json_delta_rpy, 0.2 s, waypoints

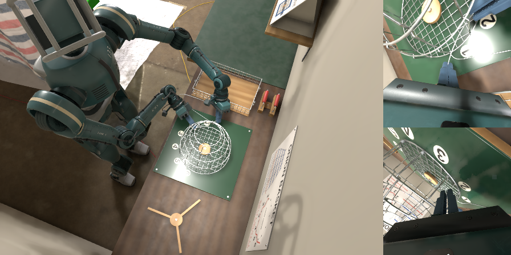R 461 86 48, 77 -32 -55, -24 65 -72, 5. L 561 156 52, 16 -44 -88, -68 60 -43, 0. Base. Camera 619 -480 1297, -12 40 -91, 94 35 3

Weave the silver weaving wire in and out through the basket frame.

{"right": {"position": {"x": 0.0, "y": -0.2, "z": 0.5}, "rotation": {"roll": 0.0, "pitch": 0.0, "yaw": 0.1}, "grip": 0.00}, "left": {"position": {"x": 0.0, "y": -0.1, "z": 0.0}, "rotation": {"roll": 0.0, "pitch": 0.0, "yaw": 0.1}}, "base": {"forward": 0.0, "left": -0.1, "turn_left": 0.0}}
